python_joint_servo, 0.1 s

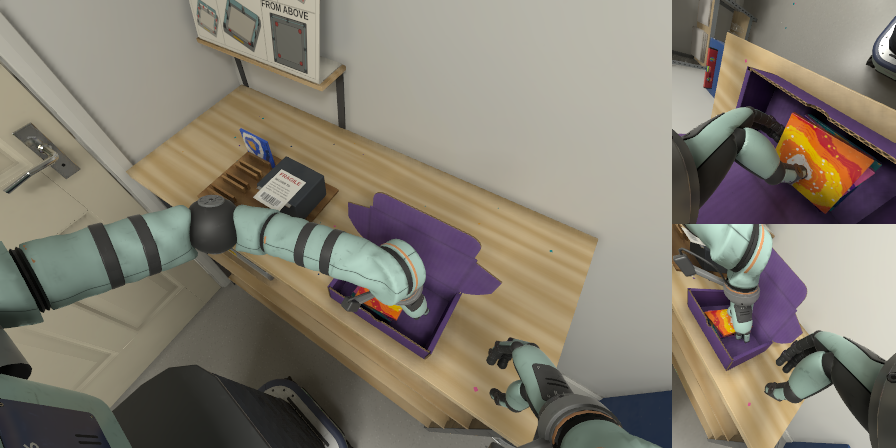R joints 32 58 -11 121 99 -97 50, 447 -230 178, -7 12 -99, 88 48 0, 26, tips 13 20 105, 18 59 105, 3 58 105. L joints 69 12 -61 75 77 -96 7, 499 -49 40, 28 48 -83, -12 88 46, 43, tips 13 -11 104, 18 -63 105, 3 -70 104. Torso joints 291. Base. Camera 281 -133 646, 36 40 -84, 68 -73 -6
right.servo_j([0.564, 1.006, -0.195, 2.113, 1.720, -1.699, 0.874])
right.gripper.move(0.026)
right.move_thumb(0.013, 0.020, 0.105)
right.move_index(0.018, 0.059, 0.105)
right.move_middle(0.003, 0.058, 0.105)
left.servo_j([1.198, 0.204, -1.067, 1.309, 1.337, -1.674, 0.119])
left.gripper.move(0.043)
left.move_thumb(0.013, -0.011, 0.104)
left.move_index(0.018, -0.063, 0.105)
left.move_middle(0.003, -0.070, 0.104)
torso.move(0.291)
base.move(0.000, 0.000, 0.000)

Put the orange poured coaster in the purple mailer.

right.servo_j([0.564, 1.005, -0.194, 2.112, 1.721, -1.699, 0.873])
right.move_middle(0.003, 0.058, 0.106)
left.servo_j([1.159, 0.226, -1.043, 1.346, 1.290, -1.582, 0.087])
left.gripper.move(0.044)
left.move_thumb(0.013, -0.012, 0.104)
left.move_index(0.017, -0.069, 0.105)
left.move_middle(0.003, -0.067, 0.105)
